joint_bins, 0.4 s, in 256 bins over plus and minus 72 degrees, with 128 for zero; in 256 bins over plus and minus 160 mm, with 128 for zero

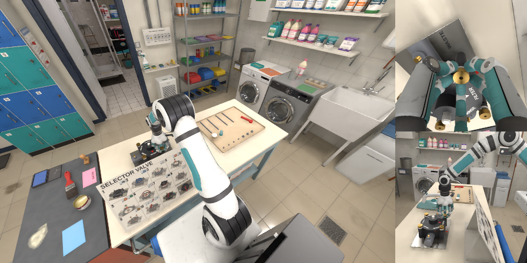R joints -2 44 89 -1 47 -98, 653 16 100, -1 -1 -100, -18 98 -1, 28, tips 0 -22 146, 21 -7 147, 13 19 147, -13 17 147, -21 -7 147. Torso joints 767. Base. Head -33 44. Camera 11 142 856, 59 -39 -70, -55 -83 0

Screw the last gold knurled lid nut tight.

128 128 128 129 128 145 11 128 133 124 119 132 122 123 120 123 134 120 122 137 131 122 128 128 128 128 128 128
